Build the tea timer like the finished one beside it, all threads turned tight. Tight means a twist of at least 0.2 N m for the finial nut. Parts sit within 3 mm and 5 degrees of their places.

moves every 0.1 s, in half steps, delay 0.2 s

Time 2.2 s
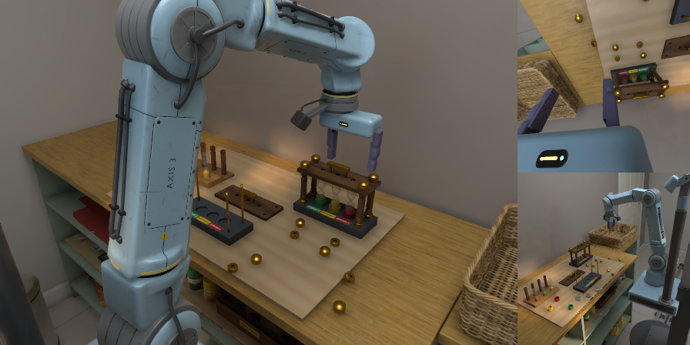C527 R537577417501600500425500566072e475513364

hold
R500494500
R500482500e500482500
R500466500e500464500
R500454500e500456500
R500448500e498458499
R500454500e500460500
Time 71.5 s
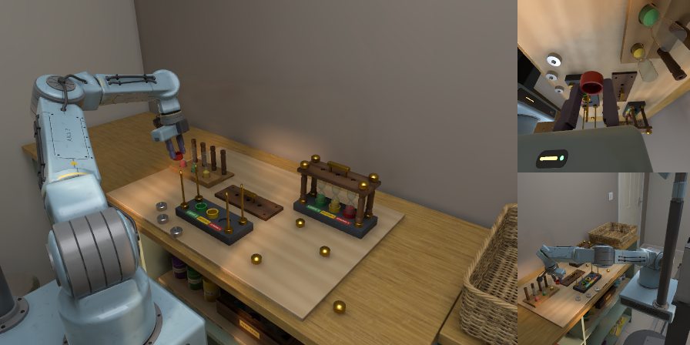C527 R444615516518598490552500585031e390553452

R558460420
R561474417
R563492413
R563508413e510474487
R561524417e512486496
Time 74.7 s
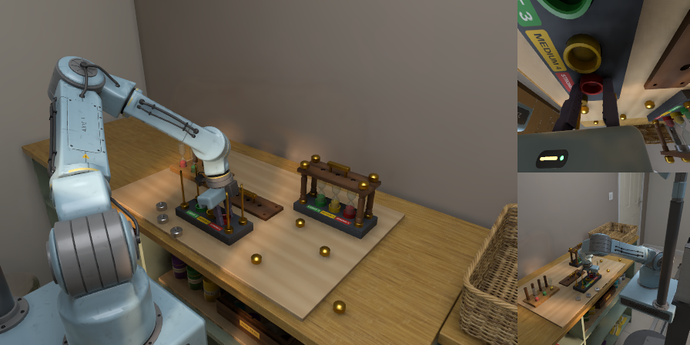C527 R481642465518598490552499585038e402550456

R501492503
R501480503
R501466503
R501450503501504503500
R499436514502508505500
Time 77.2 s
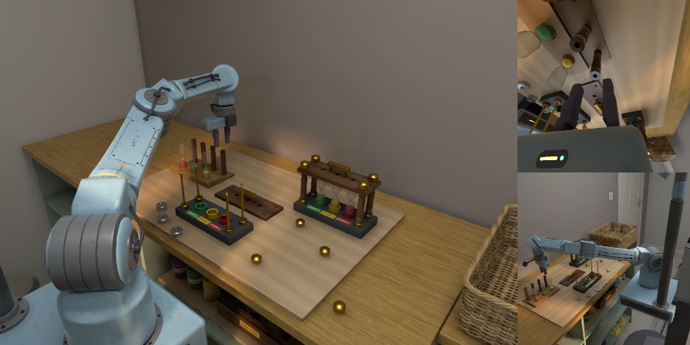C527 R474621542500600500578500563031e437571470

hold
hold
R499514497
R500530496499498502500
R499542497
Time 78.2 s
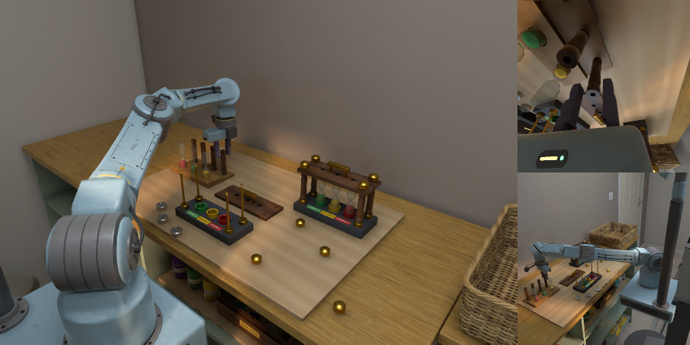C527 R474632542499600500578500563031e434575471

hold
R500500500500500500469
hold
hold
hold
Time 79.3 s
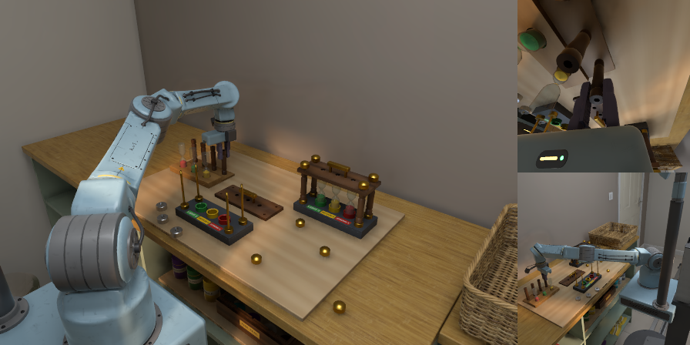C527 R474632541499600500578501563016e433575471

R505456476e476466490
R511456451
R516456427
R520456411
R522456408
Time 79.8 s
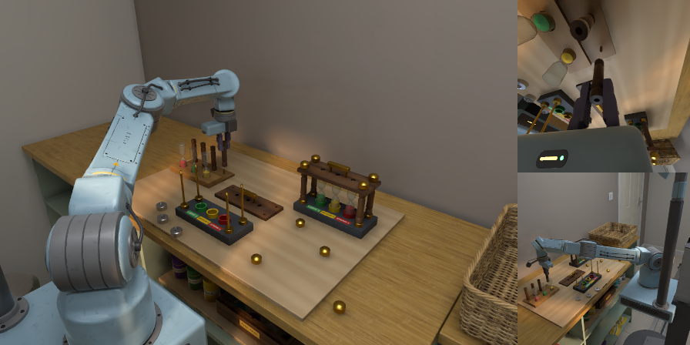C527 R476621534499600500578500563016e426562467

R523456404
R523458404e471440465
R521460405
R523460404
R523462404
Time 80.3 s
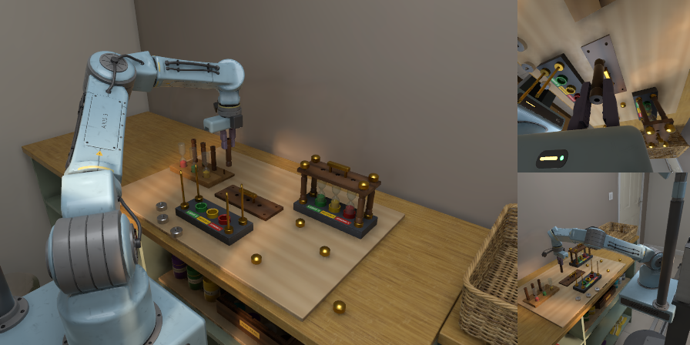C527 R481610510499600501578500563016e418547459

R524462402
R525462400
R525464400500500500500
R523470404e502454458
R523474410e504462463
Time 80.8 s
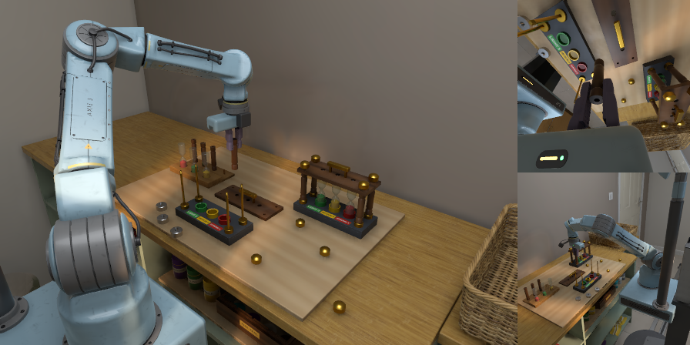C527 R488598481500600501578500563016e416527445

R518484428
R513494447
R508500469
R505504487
R503504497
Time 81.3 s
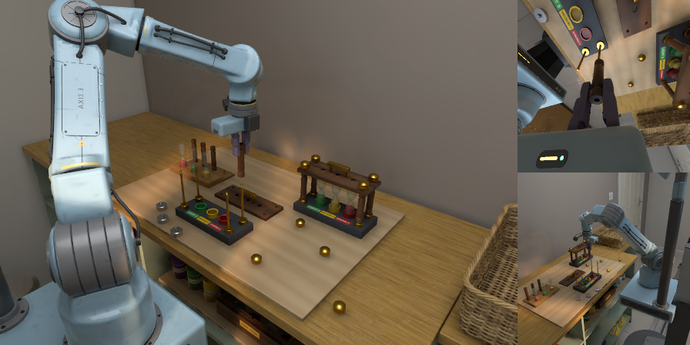C527 R492594461499600501578500563016e417520438

hold
hold
R497510503499500497500
R494520504500500496500
R494522504
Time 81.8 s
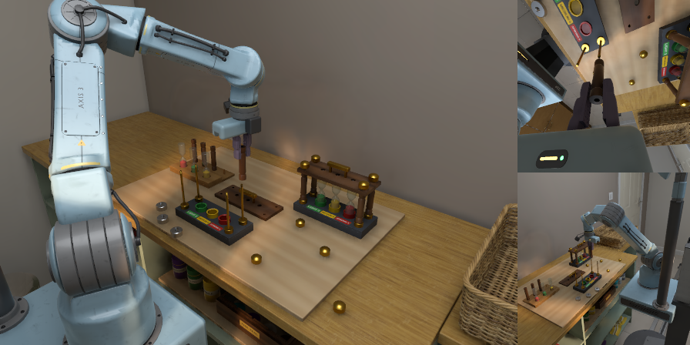C527 R493595460500600500578500563016e417520438

R497520501
R503518499
R503516499
R499508502
R495502502
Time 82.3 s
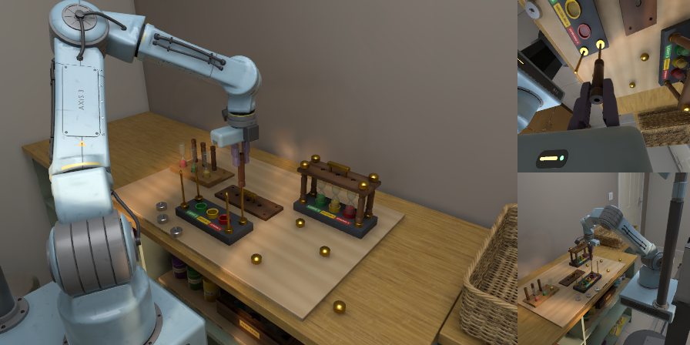C527 R492600461501600500578499563016e417523441

R497504501
R503504497
R503506497
R500506500
R499504502
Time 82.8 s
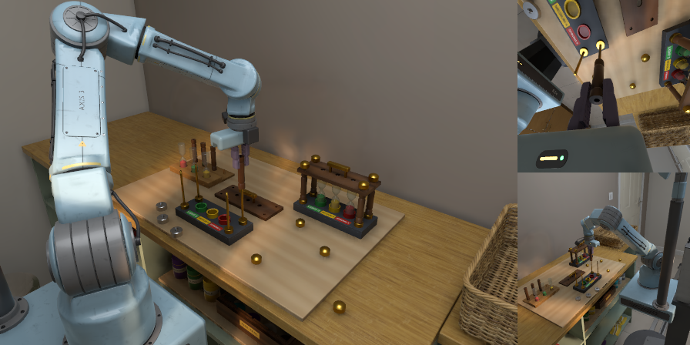C527 R492601461501600500578499563016e417523441

R499502502
hold
hold
R500516500
R500534500
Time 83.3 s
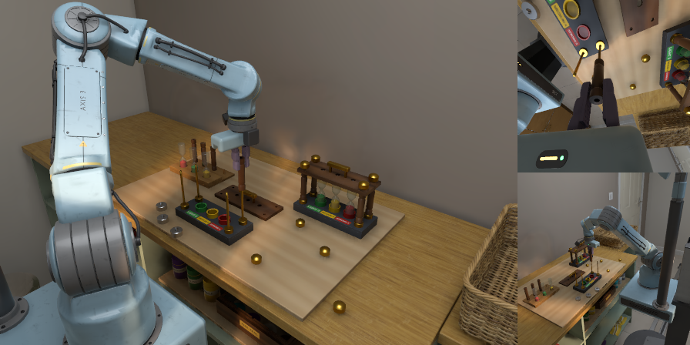C527 R492602461502600500578499563016e416524441

R500548500
R500554500
R500556500
R502554501e505532530
R500548500
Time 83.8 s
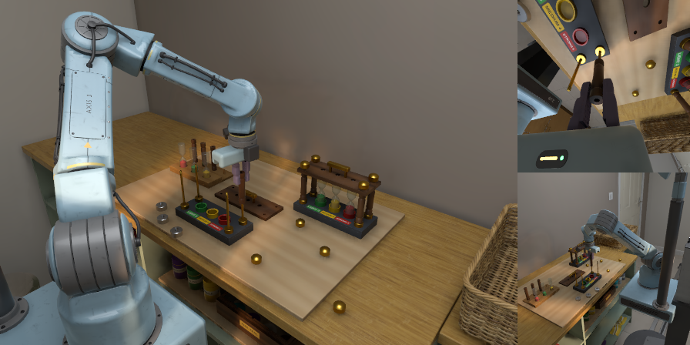C527 R492613461501600500578499563016e418528446

R500540500
R501528498
R501520498
hold
R500502500
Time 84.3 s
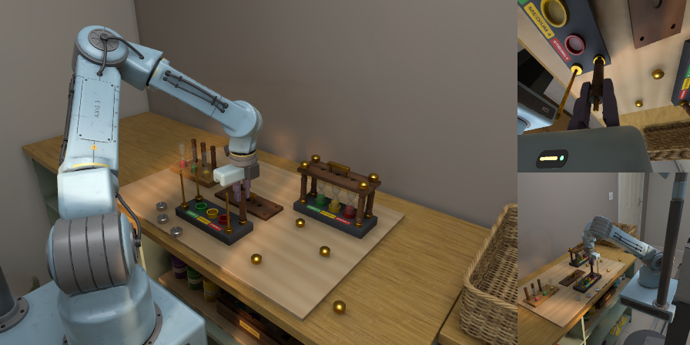C527 R492625461501600500578499563016e419535452

hold
hold
R502502501500500500510
hold
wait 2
R500494500
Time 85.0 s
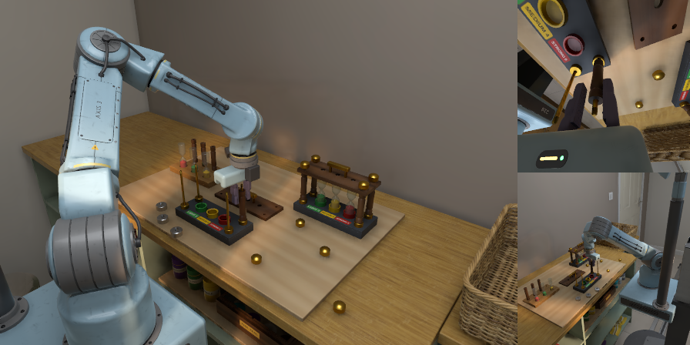C527 R492625461501600500578499563027e420536452

R502482501
R501470503
R501464503
R497464514
R486470535503502503500
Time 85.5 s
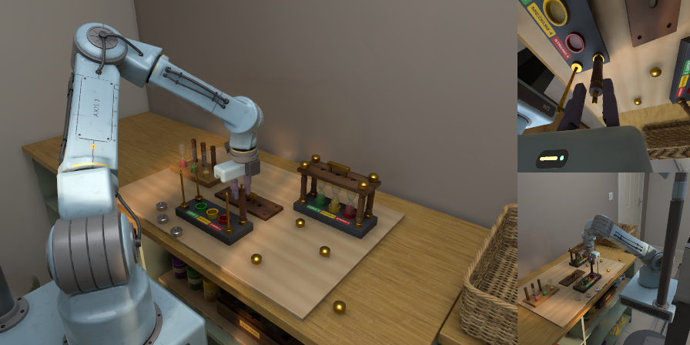C527 R492621461501600500578499563027e419533451

R476480561505504504504
R468490584507504505500
R464496595509504506500e483528517
R463498599508506507500
R463500597508506507500
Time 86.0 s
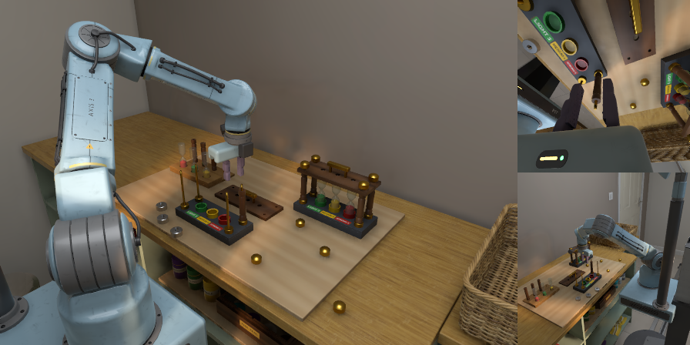C527 R487615477498600504579499561031e416532449

R465500598510504506500
R464500600510504506500
R463502599509506506500
R463504599509506506500e499542525
R463504599510504506500e503544525
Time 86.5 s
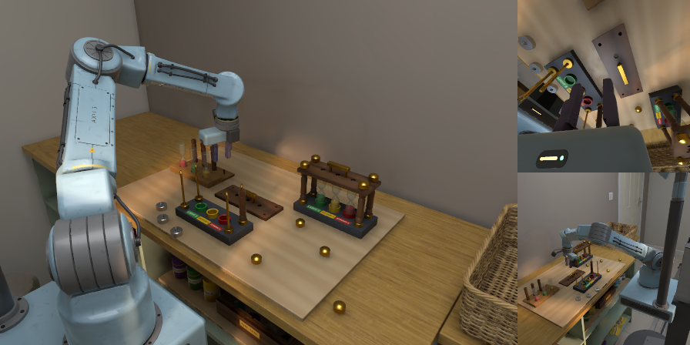C527 R475614507492599513583499556031e414543456

R465504598510504506500e509544525
R465506598510506506500
R465508598510506506500
R464508602511504504500
R468510597511504504500
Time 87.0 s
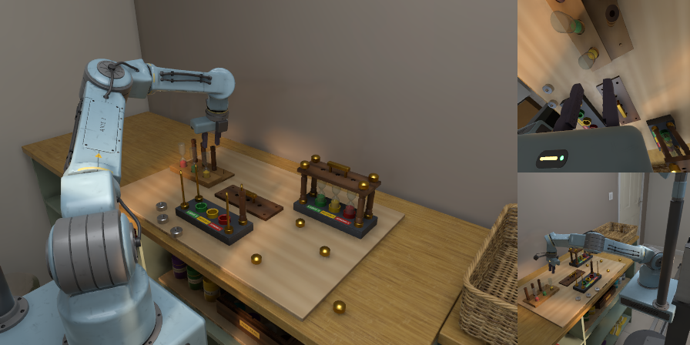C527 R465616534487597521586500552031e417555463

R467512592509506506500
R473516579509504506500
R481518559507502503500
R490514535506502502500
R498510516
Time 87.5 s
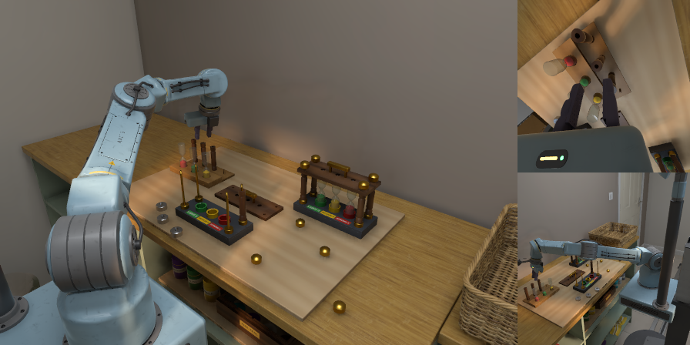C527 R457620556484595528587500549031e427569469

R501506507
hold
hold
hold
hold
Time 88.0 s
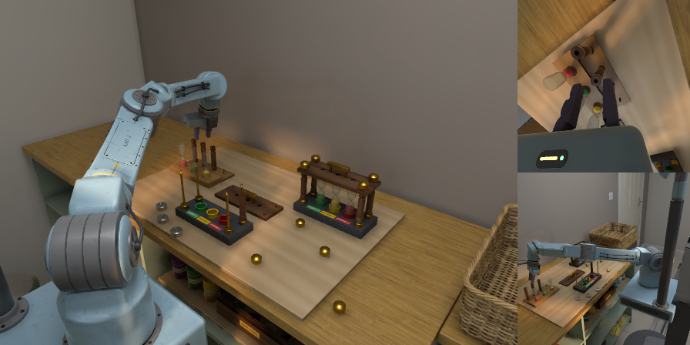C527 R456621559484594530588500548031e429571470

R499514497
R500530496
R499540497e487520501
R499540497e488524504
R496532499
R496522499
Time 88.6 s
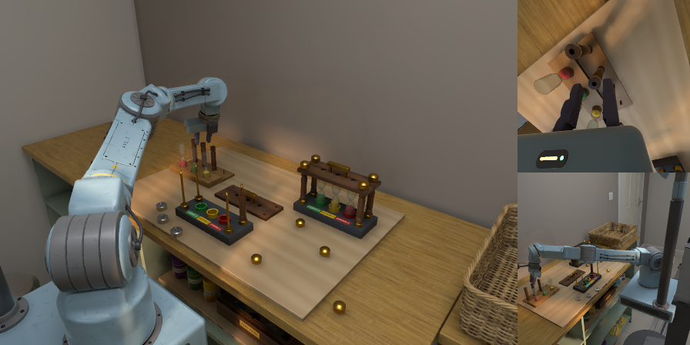C527 R456628558484594530588500548031e427575470

R498510499502500501500
hold
hold
R500500500500500500469
hold
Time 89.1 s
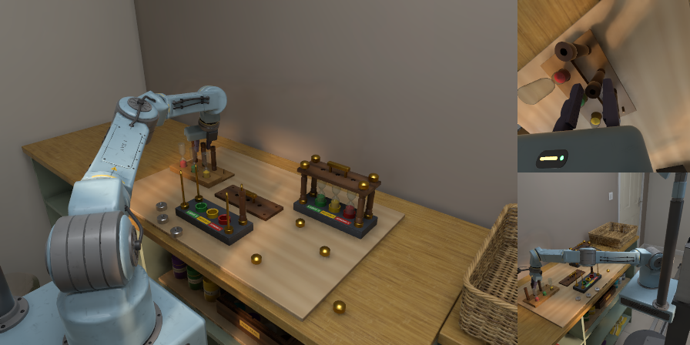C527 R456632558483594531588500548031e425576470

R498500499
hold
hold
hold
R500496500
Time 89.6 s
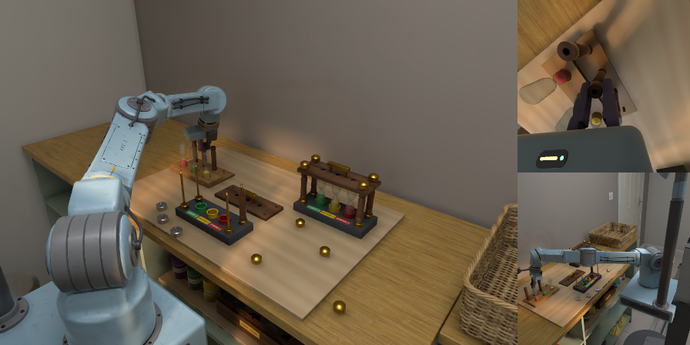C527 R455632558483594531588500548017e425576470

R500484500
R500468500
R501456498
R501446496
R500426489
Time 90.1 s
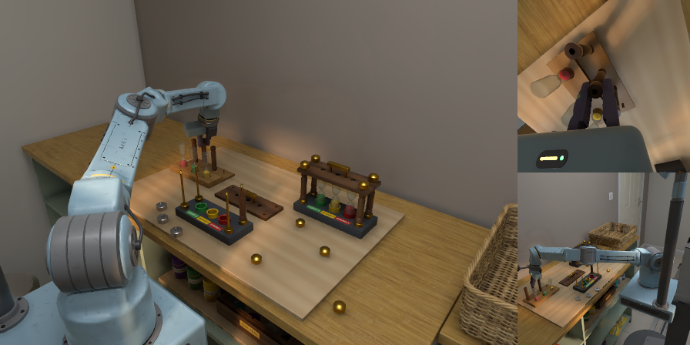C527 R455626557483594531588500548016e426573470

R501412477
R502412458
R504420441e461430469
R504432426
R506444416498500499500
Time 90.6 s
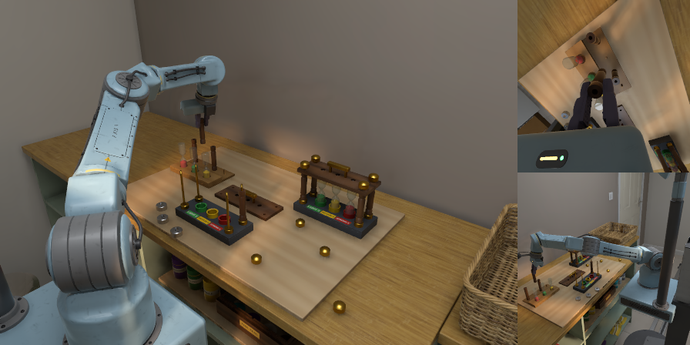C527 R456606551484594531588499548016e423560466

R506456405
R508468400
R508478398
R507484395e465442447
R507492395
